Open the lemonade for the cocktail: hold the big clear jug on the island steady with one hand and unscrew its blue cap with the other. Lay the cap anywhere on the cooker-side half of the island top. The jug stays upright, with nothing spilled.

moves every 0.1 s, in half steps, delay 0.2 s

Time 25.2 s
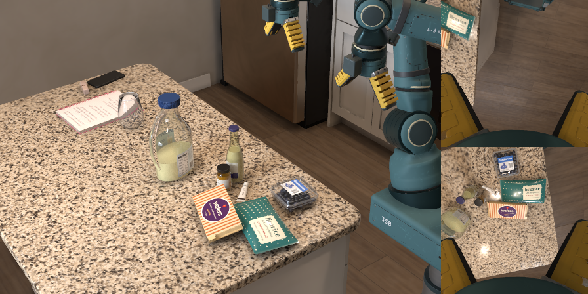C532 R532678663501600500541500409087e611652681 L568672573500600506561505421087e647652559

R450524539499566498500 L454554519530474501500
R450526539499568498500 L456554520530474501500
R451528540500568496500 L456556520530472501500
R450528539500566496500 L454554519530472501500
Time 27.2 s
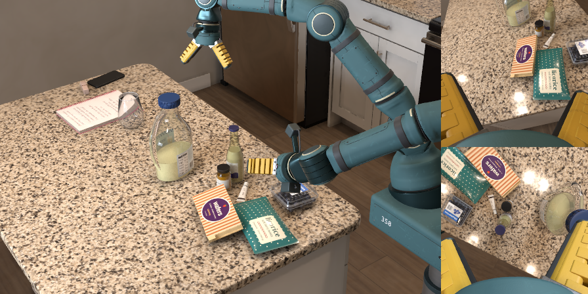C532 R479711702489596474408499539087e562671682 L520729592452550572587536533087e619669544

R450542539488566513500 L454556519530472501500
R450542539490564516500 L454554519530472501500e453590447
R452540538493564517500 L455552518530474501500e452592459
R454540537494562519500 L457552517528474502500e453580483
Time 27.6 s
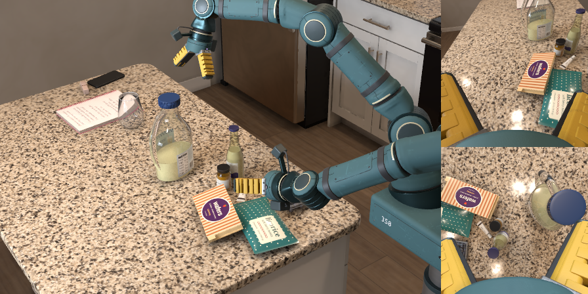C532 R468719710470592475436500577087e558675684 L510741596438534571578527556087e609682535

R453538535496560518500 L461546515526476503500
R456538533496558518500 L463542516523478502500
R463530525496546515500 L471530513517482503500
R476520519499532512500 L480524505512486501500
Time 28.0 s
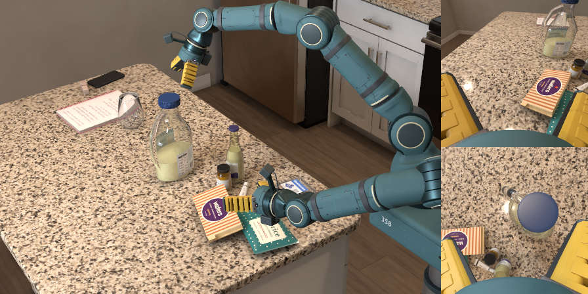C532 R458728718451587488476499597087e556677684 L502752599426521564567514573087e600698531

R488508508501518506500 L490512503507492501500
hold
hold
R500500500
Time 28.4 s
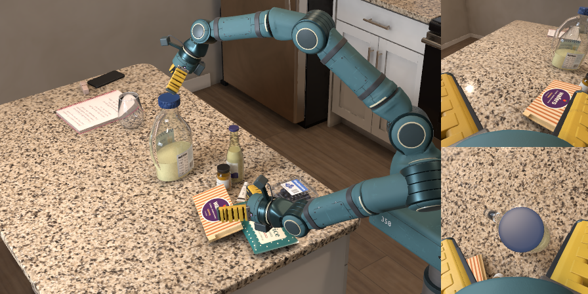C532 R452733722443582500501500600087e554679682 L497757601420514558559507580087e595702535

R500502500
R501514502
R503530505
R500544509
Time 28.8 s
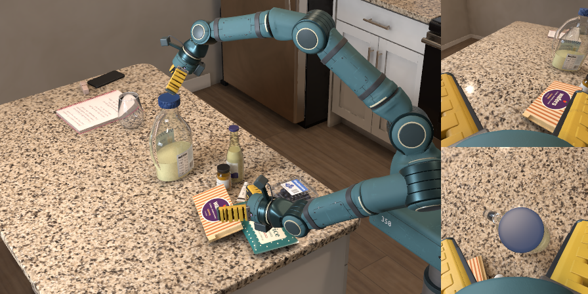C532 R452733722443582501502500600087e554679682 L497757601419514558559507581087e595702535

R497552508500500500496
R492550506
R486542503500500500493
R482534500
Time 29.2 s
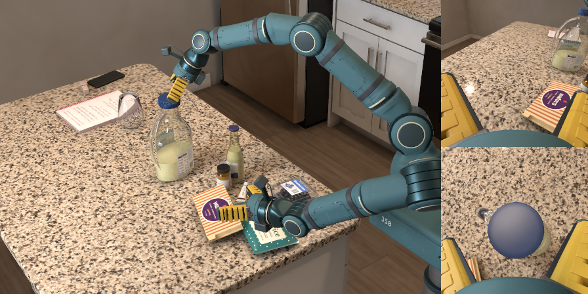C532 R452742723443582501502500600087e552681683 L497757601420514558559507581087e595702535

R482526500
R489516501
hold
hold
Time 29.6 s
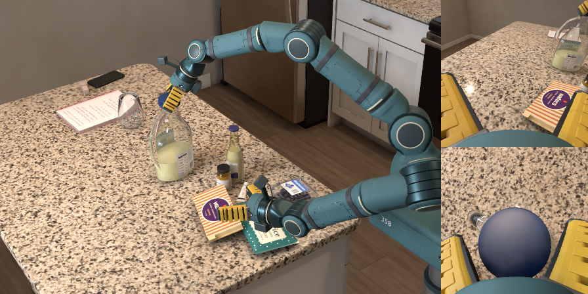C532 R449749723443582501501500600080e549686684 L497757601420514558559507581087e595702535

hold
R500500500500500500460
R500500500500500500460
R500500500500500500460
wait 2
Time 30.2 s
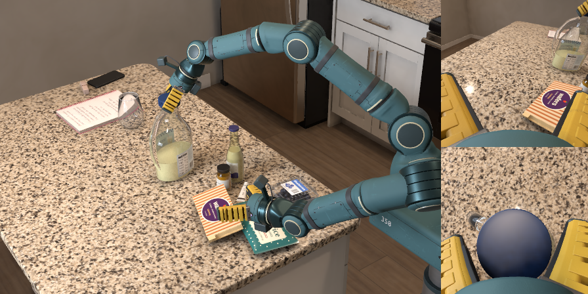C532 R449749723443582501501500600080e548687684 L497757601420514558559507581087e595702535

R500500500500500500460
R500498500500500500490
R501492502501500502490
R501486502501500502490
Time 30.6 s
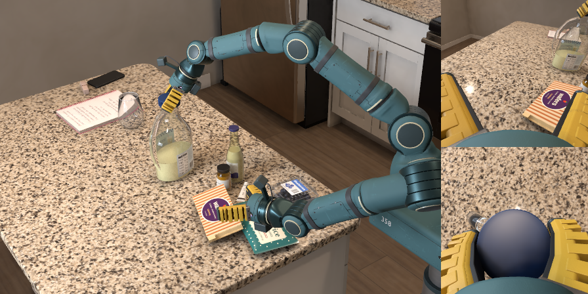C532 R448749723443582501501500600062e548687684 L497757601420514558559507581087e595702535

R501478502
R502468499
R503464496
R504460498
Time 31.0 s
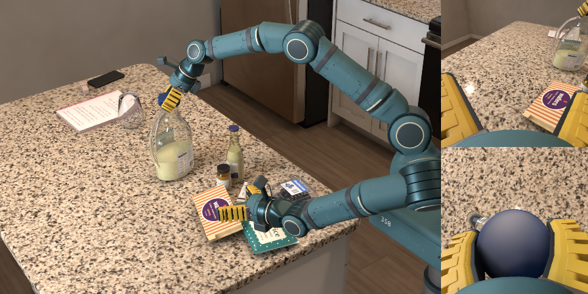C532 R448749724443582501501500600062e548687684 L497757601420514558559507581087e595702535

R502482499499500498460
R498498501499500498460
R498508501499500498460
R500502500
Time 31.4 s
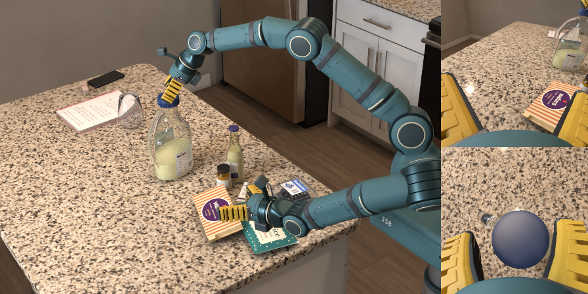C532 R449741724442582501502500600069e549685683 L497757601419514558559507581087e595702535

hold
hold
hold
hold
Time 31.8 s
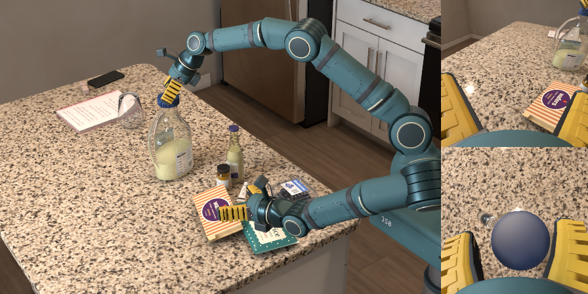C532 R449742724443582501502500600069e549685684 L497757601420514558559507581087e595702535

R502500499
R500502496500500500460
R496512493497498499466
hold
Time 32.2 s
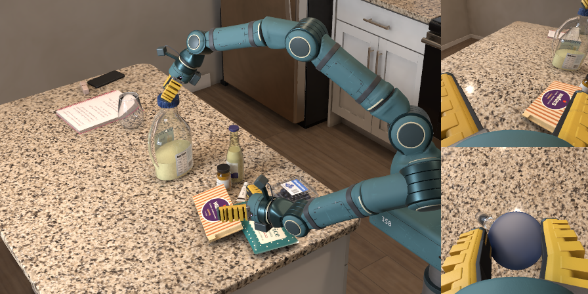C532 R449741724442582502502499600038e549685683 L497757601420514558559507581087e595702535

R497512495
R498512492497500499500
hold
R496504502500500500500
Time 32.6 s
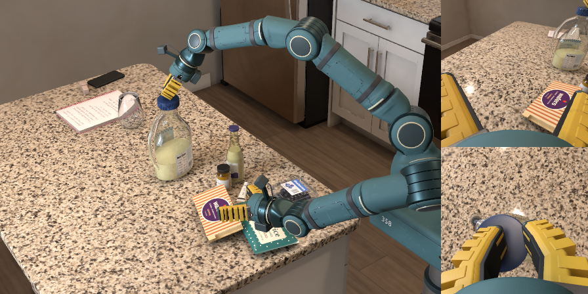C532 R449740724442582502502499600009e550684684 L497757601419514558559507581087e595702535

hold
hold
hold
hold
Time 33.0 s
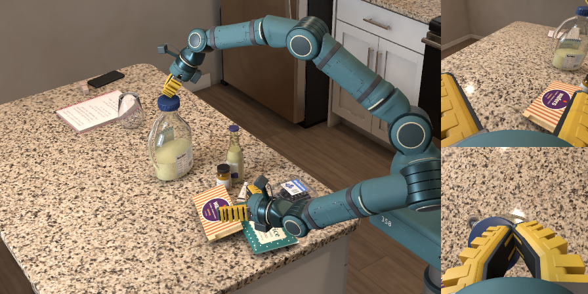C532 R449740725442581502502499600000e550684684 L497757601420514558559507581087e595702535

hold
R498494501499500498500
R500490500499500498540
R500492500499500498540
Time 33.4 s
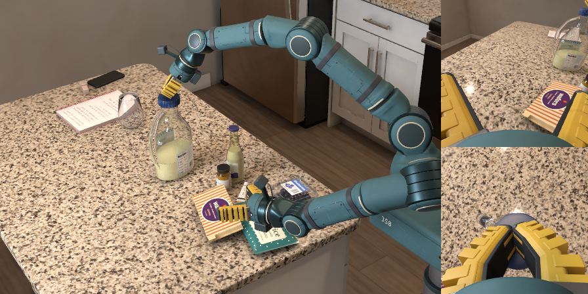C532 R449740724442581501502499600000e550684684 L497757601420514558559507581087e595702535

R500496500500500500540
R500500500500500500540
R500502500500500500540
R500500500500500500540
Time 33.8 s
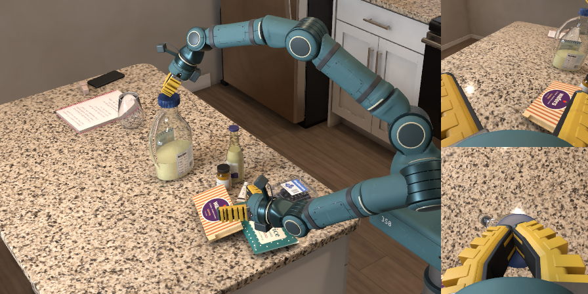C532 R449739724443582501502500600004e550685683 L497757601420514558559507581087e595702535

R500500500500500500540
R500500500500500500526
R500500500
hold
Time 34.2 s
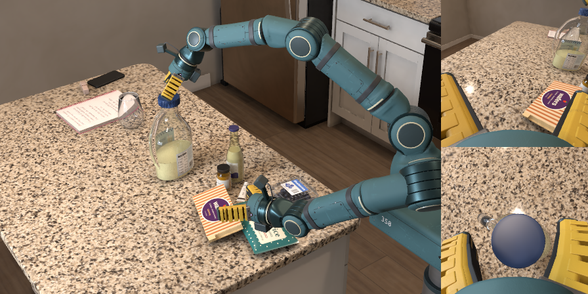C532 R449739724443582501502500600083e550684683 L497757601420514558559507581087e595702535

hold
hold
R499514503
R497528504500500500496
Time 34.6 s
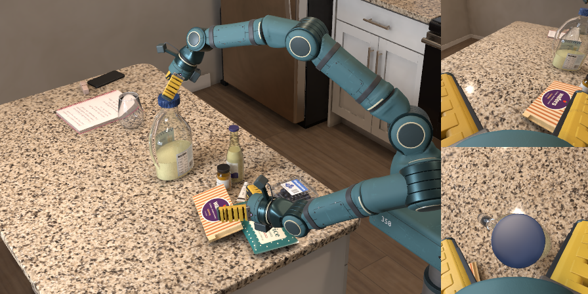C532 R449739724443582501502500600087e550684683 L497757601420514558559507581087e595702535

R496538502
R496536502500500500493
R498534501
R498530501
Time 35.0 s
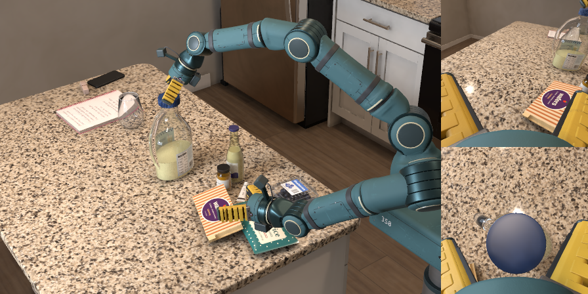C532 R448744725443582501502500600087e549686684 L497757601420514558559507581087e595702535

R500518500
R500506500
hold
hold
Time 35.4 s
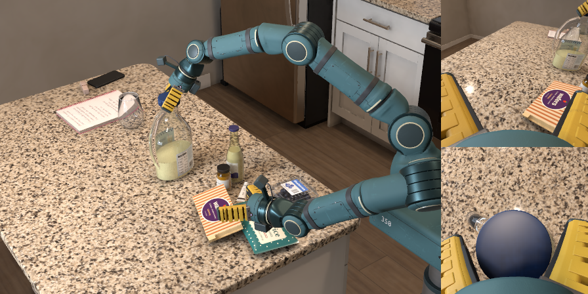C532 R448750725443582501502500600080e547688685 L497757601420514558559507581087e595702535

R500500500500500500460
R500500500500500500460
R500498500500500500460
hold
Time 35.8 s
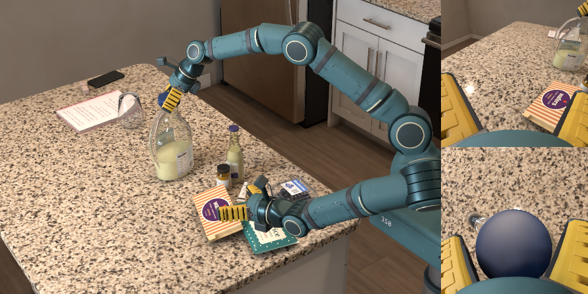C532 R448750725443582501502500600080e547688685 L497757601420514558559507581087e595702535

hold
R500502500500500500460
R500500500501500502490
R500500500500500500490
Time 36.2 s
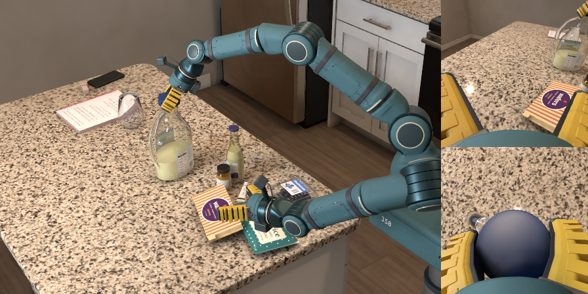C532 R448750725443582501502500600063e547688685 L497757601420514558559507581087e595702535

R500496500500500500490
R500490500
R500482500
R500474500
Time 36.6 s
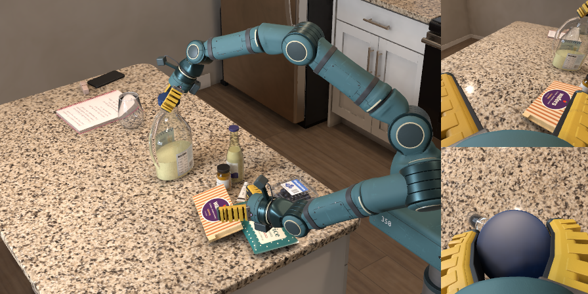C532 R448750725443582501502500600062e547688685 L497757601420514558559507581087e595702535

R502466499
R504464498
R504464500
hold
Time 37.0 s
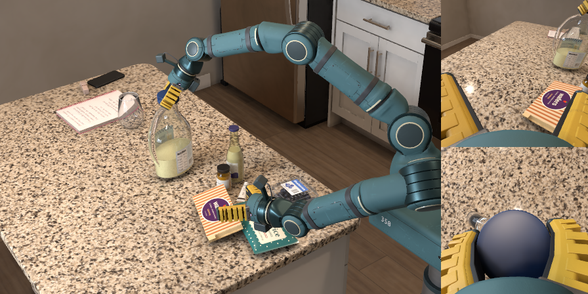C532 R448747725443582501502500600062e548687684 L497757601420514558559507581087e595702535

hold
hold
hold
hold
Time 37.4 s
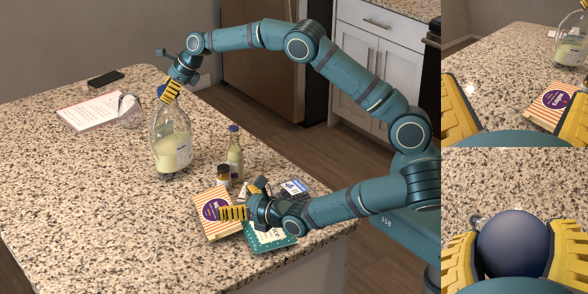C532 R448743725443582501502500600062e548686684 L497757601420514558559507581087e595702535

hold
R499494480500492500500
R495494458500482500500
R489492429500470500500
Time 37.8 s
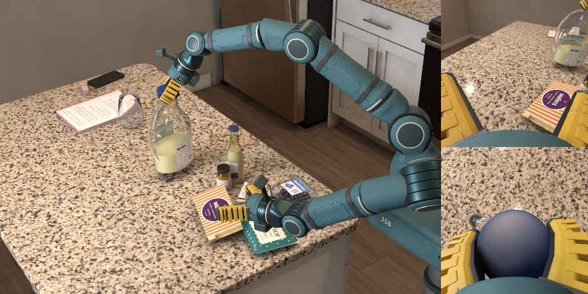C532 R448743725443582501502500600062e548686684 L497757601420514558559507581087e595702535

R488492414500464500500
R486494406500462500500
R486494406497462499500
R486494406498460501500
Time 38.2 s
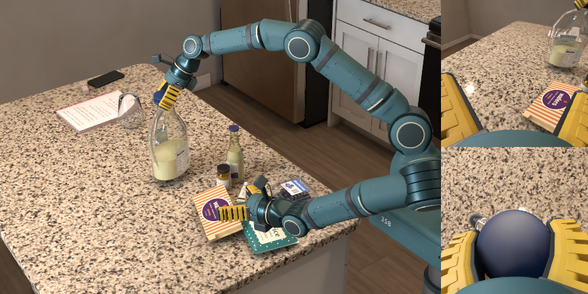C532 R446743712444582491483499599062e549685682 L497757601420514558559507581087e595702535

R487494403500458500500
R494494404500460500500
R500494406500460500500
R510492408498460501500
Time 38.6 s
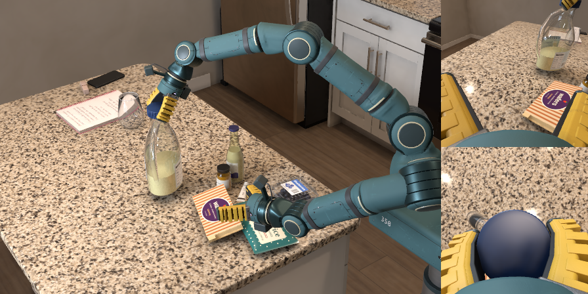C532 R443743695447582477459500591062e547686679 L497757601420514558559507581087e595702535

R518494408500460500500
R527492410499462498500
R530494409499460498500
R529494411500460500500
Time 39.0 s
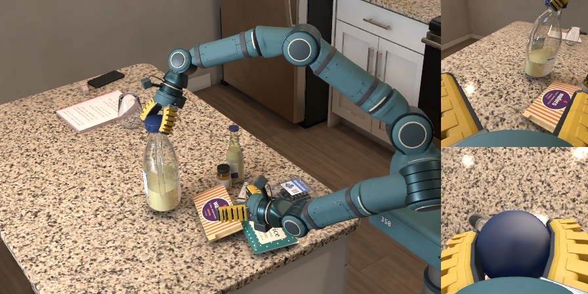C532 R444743673457582461432499573062e546685676 L497757601420514558559507581087e595702535

R530496409500460500500
R530498413500462500500
R531502415500462500500
R524512432500470500500
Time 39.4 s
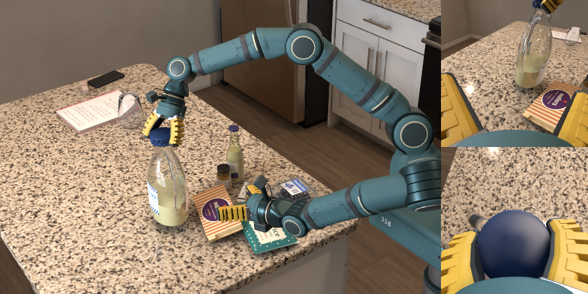C532 R450743654470582451414499551062e547683672 L497757601420514558559507581087e595702535

R517518453499480498500
R508522480499490498500
R505520493500496500500
R503510501
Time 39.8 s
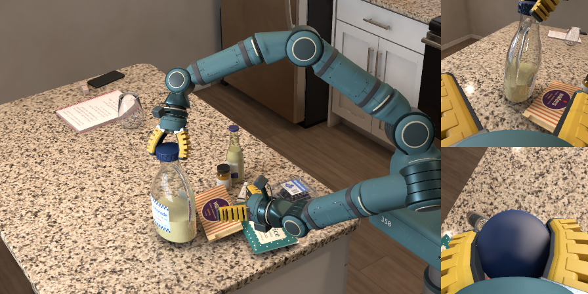C532 R455745641481582446405499532062e546683669 L497757601420514558559507581087e595702535

hold
hold
hold
R501502502500500500516 L494504505
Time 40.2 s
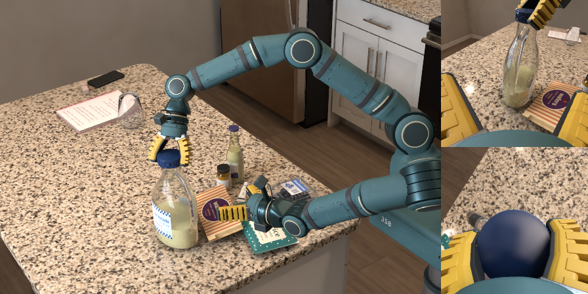C532 R456749639483582445404500530062e545684668 L497757601420514558559507581087e595702535

L486510512500500500495
L477518521
L470522524500500500490
L463528530
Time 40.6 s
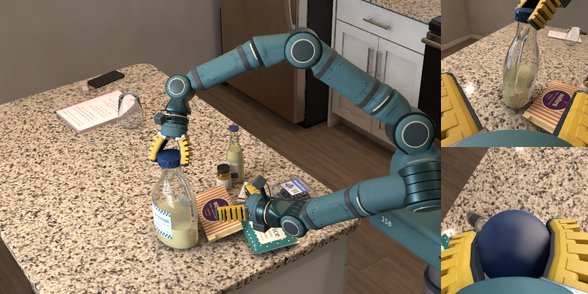C532 R456749639483582445404499530062e545684668 L496758602420514558559507580087e594703536

L456532533500500500493
R501500502505506497500 L454534537
R500500500512512492500 L455532536500500500494
R499498498520520486500 L460526531
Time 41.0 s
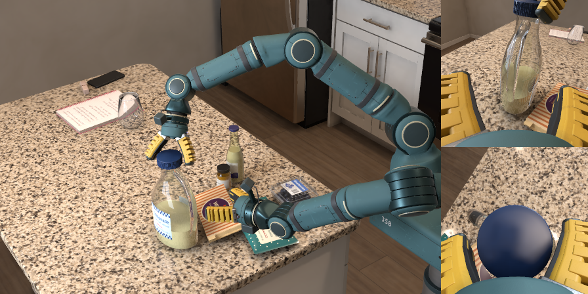C532 R456749639483582445405500530077e545684668 L489762607420514558559507580074e588711542

R500498500525526483500 L463520528500498500493
R500498500529532481500 L464516527
R501498502530534480500 L466512526500500500492
R498498501530532480500 L469510522
